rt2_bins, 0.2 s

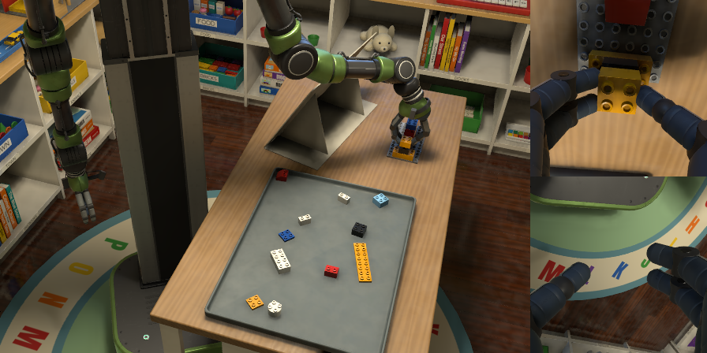R -78 -252 627, 38 8 -92, 90 19 39, 45, tips 0 -32 145, 12 30 147, -12 30 147. L 50 722 853, -3 -3 -100, 56 83 -4, 25, tips 0 21 144, 12 -21 146, -12 -21 146. Base. Camera 1401 -61 1989, -73 19 -65, 24 97 1

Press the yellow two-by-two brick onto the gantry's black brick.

0 128 128 128 128 128 128 163 128 128 128 128 128 128 128 128 128 128 128 124 128 128 128 235 128 128 128 128 128 128 128 128 128 128 128 128
